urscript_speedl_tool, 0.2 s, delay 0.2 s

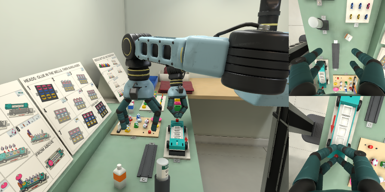R 151 361 914, 3 95 -30, -100 0 -9, 0, tips 19 -6 131, 19 7 131, -19 7 130, -19 -6 130. L -17 249 566, 0 100 0, -99 0 14, 69, tips 19 43 131, 19 -43 131, -19 -43 131, -19 43 131. Base. Camera 450, 0 28 96, 100 1 0

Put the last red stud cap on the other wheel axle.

speedl(in_tool([0.021, 0.076, 0.000, -0.21, 0.04, 0.67]), a=5) # right
rq_move(214) # right
set_thumb([0.000, -0.065, 0.007]) # right
set_index([0.000, 0.066, 0.009]) # right
set_middle([0.000, 0.063, 0.009]) # right
set_ring([0.000, -0.063, 0.009]) # right
speedl(in_tool([0.000, 0.000, 0.000, 0.00, 0.00, 0.00]), a=5) # left
rq_move(96) # left
set_thumb([0.000, 0.000, 0.000]) # left
set_index([0.000, 0.000, 0.000]) # left
set_middle([0.000, 0.000, 0.000]) # left
set_ring([0.000, 0.000, 0.000]) # left
set_base([0.000, 0.000, 0.00])
